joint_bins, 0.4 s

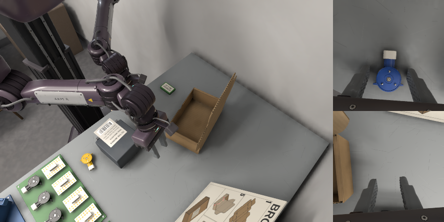R joints 7 5 -26 92 26 -82 1, 520 -134 117, 29 -7 -95, -2 -100 7, 35. L joints -7 14 -60 96 45 -65 23, 320 26 16, 33 3 -94, 10 -99 0, 60. Torso joints 886. Base. Camera 679 -349 749, -28 46 -84, 87 50 -2

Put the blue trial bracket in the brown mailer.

128 128 128 128 128 128 128 82 128 128 128 128 128 128 128 46 128 128 128 128
